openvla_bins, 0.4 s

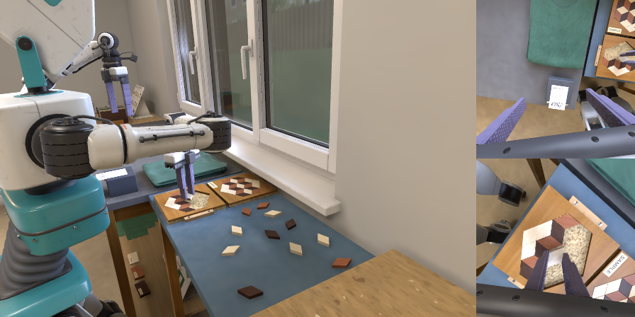R -180 125 1096, 7 94 33, 54 -31 78, 28. L -459 -187 1210, 6 94 33, 69 19 -69, 128. Base. Camera 505, -6 -94 -33

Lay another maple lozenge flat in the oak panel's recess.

126 133 128 128 128 128 0 128 128 128 128 128 128 255 128 128 128
